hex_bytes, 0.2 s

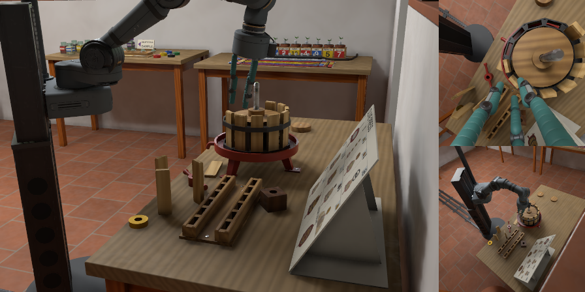R 59 311 1330, -16 98 11, 54 0 84, 36. Base. Camera 556, -1 32 95, 100 2 0

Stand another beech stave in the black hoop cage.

7FE7FE7EF800800800B73800800800
